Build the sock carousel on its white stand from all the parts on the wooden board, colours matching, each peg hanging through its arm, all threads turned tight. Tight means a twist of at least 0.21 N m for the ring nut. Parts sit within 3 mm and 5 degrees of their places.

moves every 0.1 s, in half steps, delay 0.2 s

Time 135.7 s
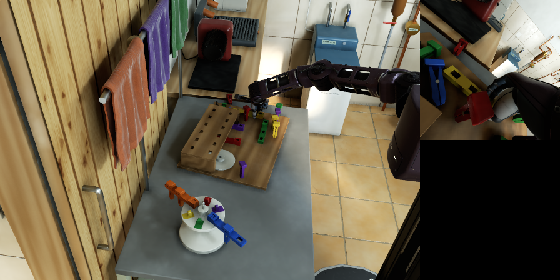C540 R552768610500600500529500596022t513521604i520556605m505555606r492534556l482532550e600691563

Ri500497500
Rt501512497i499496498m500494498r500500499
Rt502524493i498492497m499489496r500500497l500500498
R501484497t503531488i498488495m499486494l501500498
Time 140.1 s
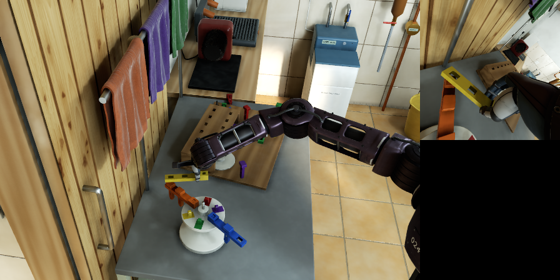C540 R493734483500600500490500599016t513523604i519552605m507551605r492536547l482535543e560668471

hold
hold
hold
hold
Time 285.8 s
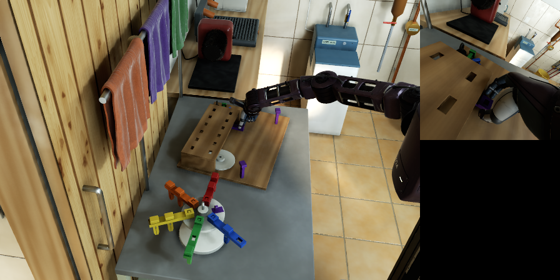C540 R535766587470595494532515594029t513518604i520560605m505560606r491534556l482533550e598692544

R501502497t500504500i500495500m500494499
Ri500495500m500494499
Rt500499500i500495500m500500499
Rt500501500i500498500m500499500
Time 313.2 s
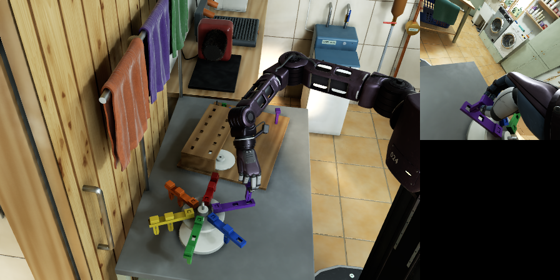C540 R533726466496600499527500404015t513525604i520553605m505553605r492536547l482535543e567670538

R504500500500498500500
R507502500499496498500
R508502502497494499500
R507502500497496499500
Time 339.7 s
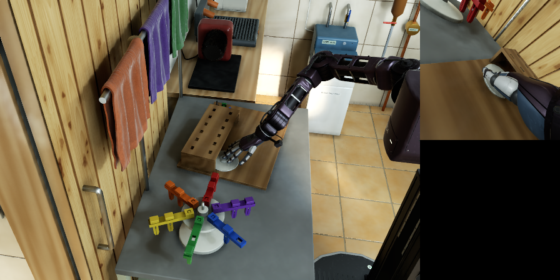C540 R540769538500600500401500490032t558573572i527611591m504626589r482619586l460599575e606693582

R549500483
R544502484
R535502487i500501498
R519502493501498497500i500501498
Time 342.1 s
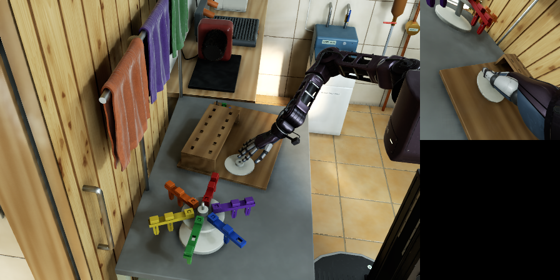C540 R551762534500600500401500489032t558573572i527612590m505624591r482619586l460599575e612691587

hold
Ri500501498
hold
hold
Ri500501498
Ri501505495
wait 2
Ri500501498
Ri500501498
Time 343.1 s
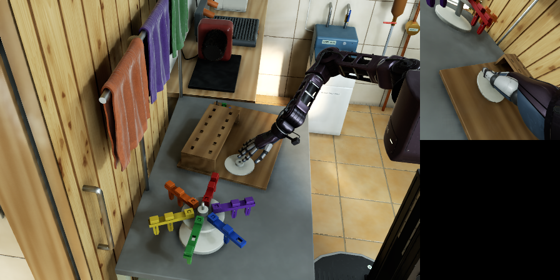C540 R551762534500600500401500489032t558573572i527612590m505624591r482619586l460599575e612691587

hold
Ri500501498
hold
hold
Ri501505495
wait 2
Ri500501498
Ri500501498
hold
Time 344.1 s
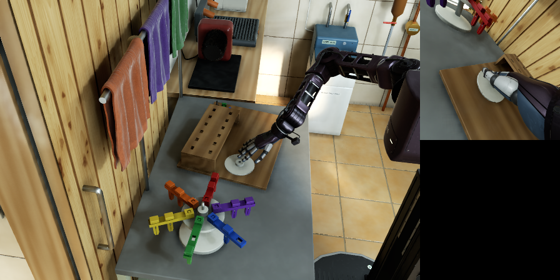C540 R551762534500600500401500489032t558573572i527612590m505624591r482619586l460599575e612691587

Ri500501498
hold
hold
Ri501505495
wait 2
Ri500501498
Ri500501498
hold
Ri500501498
hold
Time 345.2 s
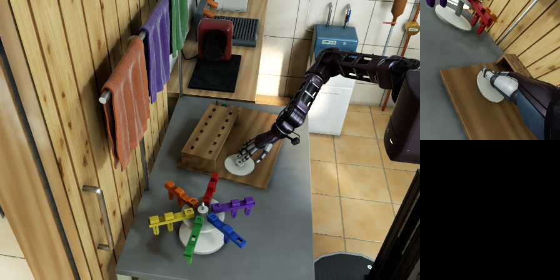C540 R551762534500600500401500489032t558573572i527611591m505624591r482619586l460599575e612691587

hold
Ri500501498
hold
Ri501505495
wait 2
Ri500501498
Ri500501498
hold
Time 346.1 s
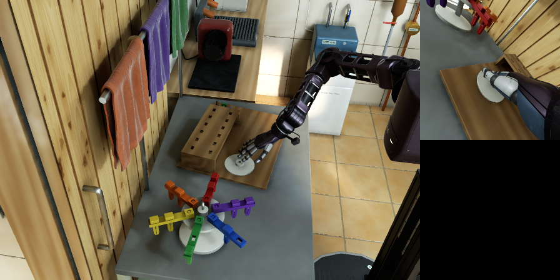C540 R551762534500600500401500489032t558573572i528612590m505624591r482619586l460599575e612691587

Ri500501498
hold
hold
Ri500505495
hold
hold
Ri500501498
Ri500501498
hold
Ri501501498
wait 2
Ri501505495
hold
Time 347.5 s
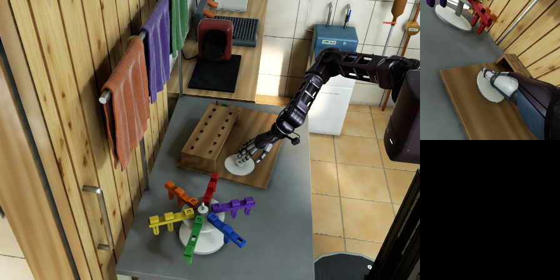C540 R551762534500600500401500489031t558573572i528611591m505624591r482619586l460599575e612691587

Ri500505495
Ri500501498
Ri500501498
R502496499
R502484499i500501498
R501474497
R501470497
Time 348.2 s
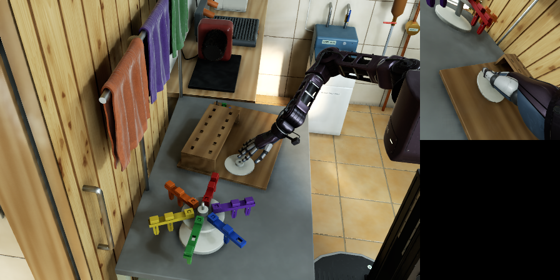C540 R551762534500600500401500489032t558573572i527612590m505624591r482619586l460599575e612691587

R501476497i500501498e498482504
R502484499i501505495
hold
hold
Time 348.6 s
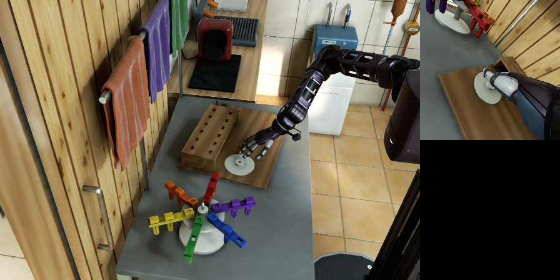C540 R551757534500600500401500489031t558573572i527610592m505624591r482619586l460599575e612688588

Ri500501498
Ri500501498
Rt501499501i500503497
Rt505485511i498498502m500496503r500495504
Rt497457526i495488509m500485509r504462516l504484510
Rt472432531i494481512m500477512r508427502l514454510
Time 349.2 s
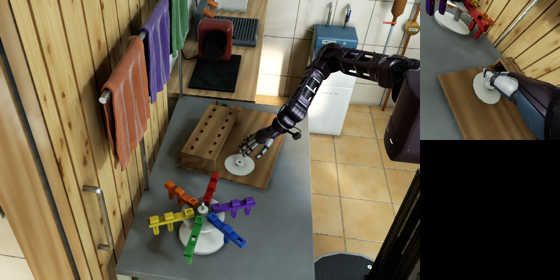C540 R552757534500600500401500489032t558573573i527612590m505624591r482619586l460599575e612688588

Rt455433521i495481511m500471510r509425471l521437486
Ri497488506r506453457l517451467
Rt476481499i498494503l511479467
Rt489490497l504499483
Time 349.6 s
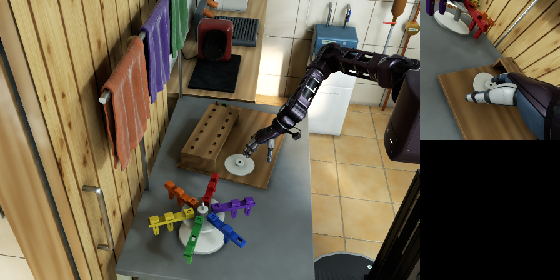C540 R552757534500600500401500489077t530505606i521594602m505597604r491539579l474541578e612688588

Rr500499495l501500494
R489500498500498500500t497510500i500489501m500489500r500500496l501500497
R462500496500494500500t499515501i500488501m500487500
R433498495501488502500t499515500i500487500m500488500l500500499
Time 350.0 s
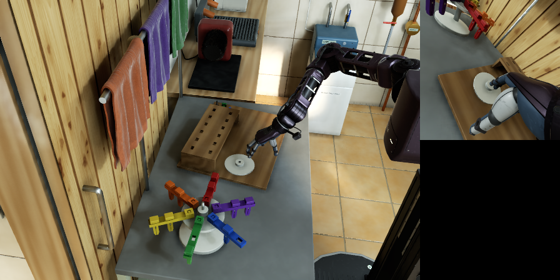C540 R551757534500600500401500489080t514491603i520589604m505590605r491533558l482533552e611688588

R409498494501484502500t500510500i500489500m500488500
R412506496501484502500i500494500m500495500
R434518497500488500500t500503500i500494500m500495500
R466524498t500503500i500499500m501500500
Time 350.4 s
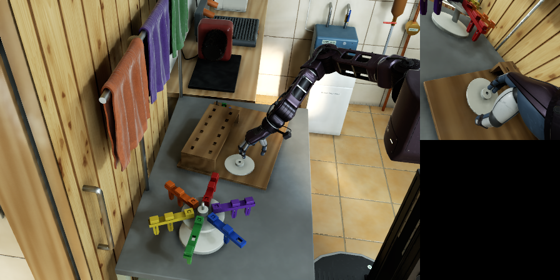C540 R540757534500600500402500482055t513507604i520574605m505576605r491534555l482533550e605687584

R487514499t500508500i500498500m500497500r500500499l500500499
R499504498501500502500t500501500m500499500r501500500l501500500
Rt500506500i500495500m500496500r500500499l500500499
Rt500496500i500499500m500498500r500500501l500500501
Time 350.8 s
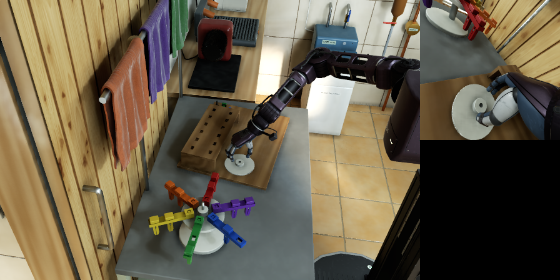C540 R531760534501600500403501477046t513512604i520570605m505572605r491534555l482533550e600687579

R501500497
R502510499e495500496
R503522498
R502526499
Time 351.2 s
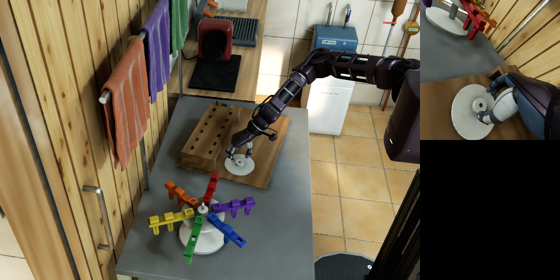C540 R531760534500600500403500477043t513512605i520568605m505569605r492533555l482533550e600688579

R501524497t500505500i500495500m500495500
R501518497
R501510497i500495500m500495500
R503504498t500504500i500495500m500495500
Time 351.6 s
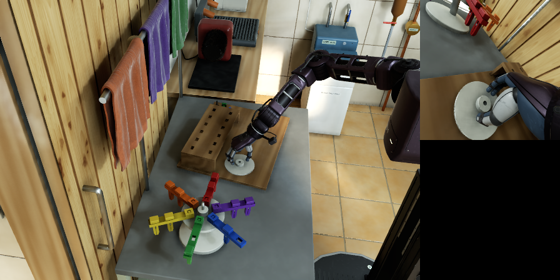C540 R531766534500600500403500477041t513512605i520566605m505566605r492533556l482533551e599690577

Rt500504500i500495500m500495500
Rt500504500i500495500m500495500
Rt500504500i500495500m500495500
R501498497t500504500i500495500m500495500
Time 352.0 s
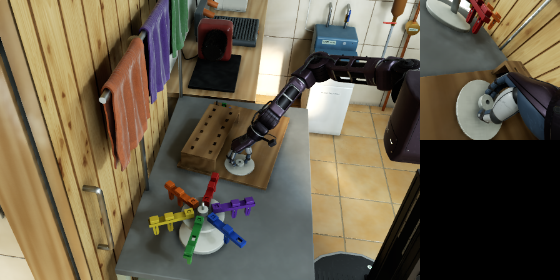C540 R531767534500600500403500477031t513517605i520560605m505561605r492533556l482533551e599691577

Rt500503499i500499499m500499499l501500499
Rt500510498i500497499m500497499r500500498l501500498
R502488499t501517495i499495498m500495497
R502462499500498500500i499493498m500493497r500500497l501500498
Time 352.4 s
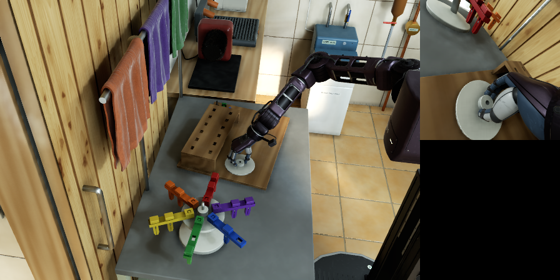C540 R531767534500600500403500477027t513518605i520557605m505558606r492533556l482533550e599691577

R502430499t501516496i499491498m500491497l501500498
R501400497r500500498
R501388497r500500498l500500498e504434521
R501386497i499492498r500500498l500500498e505430518
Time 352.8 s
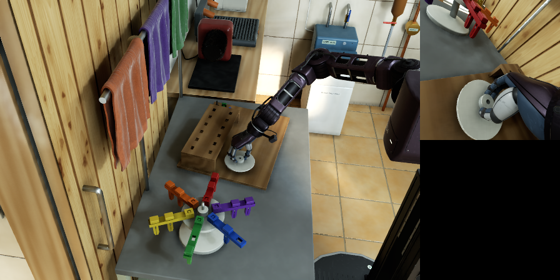C540 R531760534500600500403500476025t513521604i520558605m505558605r492533553l483533548e600687579

R502400499
R503420498t502516496r500500498l500500498
R503446498
R501472497
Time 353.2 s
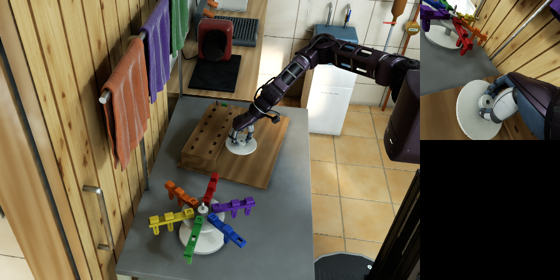C540 R531739534500600500403500476025t513520604i520557605m505558605r492533551l482533546e601674583

Rr500501498l500501499
hold
hold
hold
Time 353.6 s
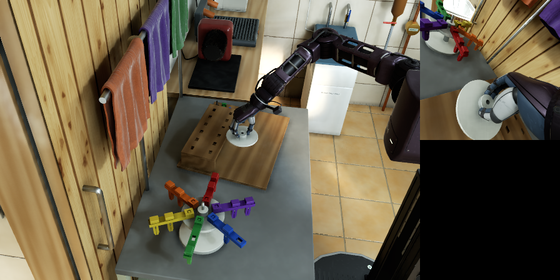C540 R531732534500600500403500476025t513520604i520557605m505558605r492533549l482533544e602671583

B500508500
B500522500
Rr500501499l500501499 B500538500
B500551500
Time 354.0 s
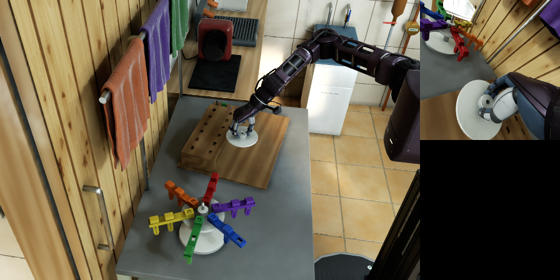C540 R531733533500600500403500476025t513520604i520557605m505558605r492534548l482534544e602671583

B500558500
B500559500
Rr499501500 B500553500
B500542499
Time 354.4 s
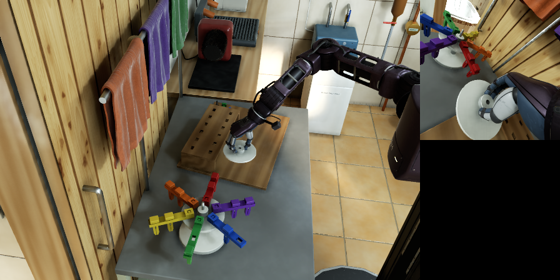C540 R527732511500600500403500476025t513520604i520557605m505558605r492535547l482535543e598671564

B500526499
R503500505498500501500 B500511500
hold
hold
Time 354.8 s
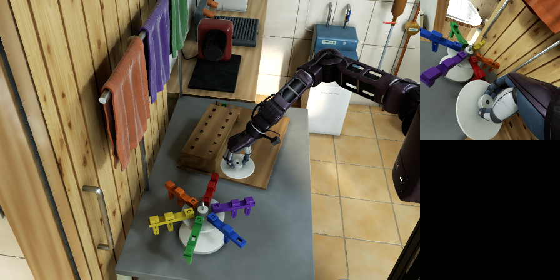C540 R525732495500600501403500477025t513520604i520557605m505558605r491536547l482535543e596671547

hold
hold
hold
hold
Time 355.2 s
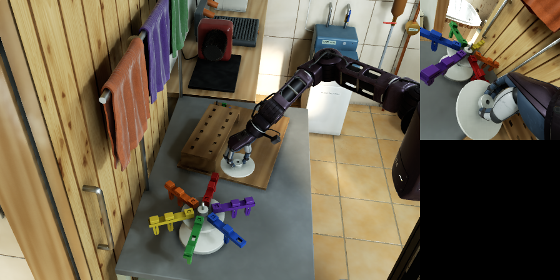C540 R525733497500600499403500476025t513520604i520557605m505558605r491536547l482535543e596671547

hold
R490496480
R476492458
R460486433
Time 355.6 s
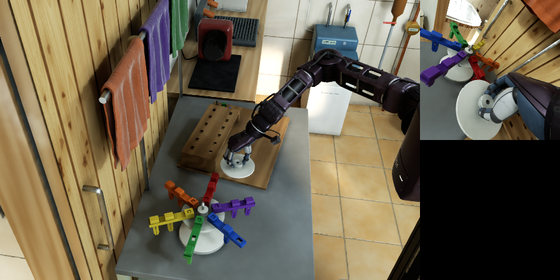C540 R525733496500600500403500476025t513520604i520557605m505558605r491536547l482535543e596671546

R450484421
R443482410
R440482405e441494414
R441480403e442494404
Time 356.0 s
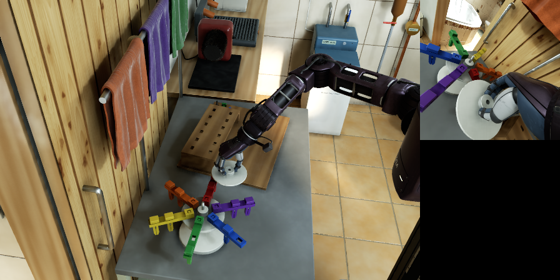C540 R517730484500600500403500476025t513520604i520557605m505558605r491536547l482535543e588671538

R440480405e448496400
R447482413e458500404
R455486425
R470504448
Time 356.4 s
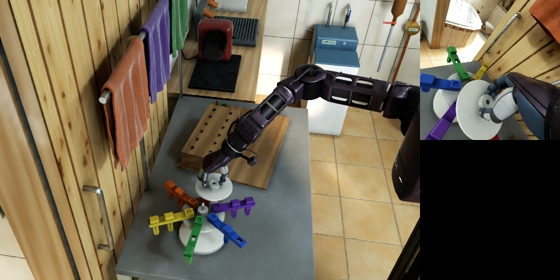C540 R504727466500600500403500476025t513520604i520557605m505558605r491536547l482535543e577671520

R481518470
R492518488
R500508496
hold
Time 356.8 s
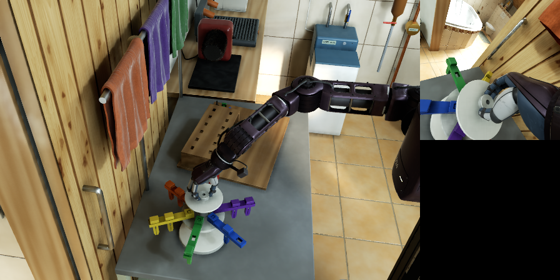C540 R498728457500600500403500476025t513520604i520557605m505558605r491536547l482535543e572672506

hold
hold
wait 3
R502498499502500503500
R501500494506500506500
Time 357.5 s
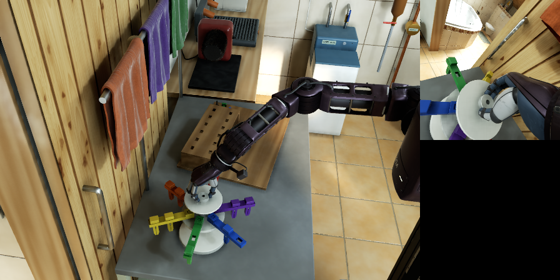C540 R498729457500600500403500476025t513520604i520557605m505558605r491536547l482535543e572673506

R501502494507500507500
R501506494
R502510496
R503512498
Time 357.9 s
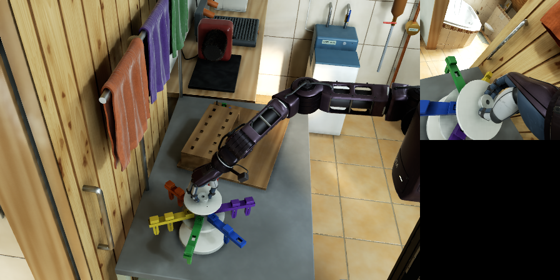C540 R498729456496600503403497476025t513520604i520557605m505558605r491536547l482535543e572673505

R502510499
R502510499
R502510496
R503512498
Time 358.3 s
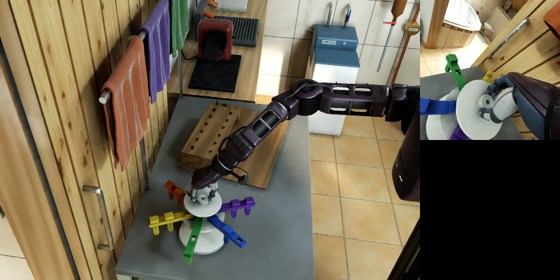C540 R498732456496600503403497476025t513520604i520557605m505558605r491536547l482535543e572674505

R502510499
R502510499
R501508497
R501510497
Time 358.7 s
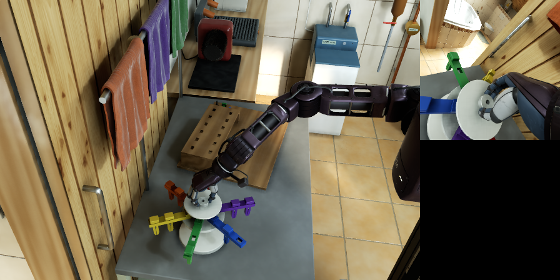C540 R498734456496600503403497476025t514520604i520557605m505558605r491536547l482535543e572676505

R502510499
R502510499
R502510499
R502510499
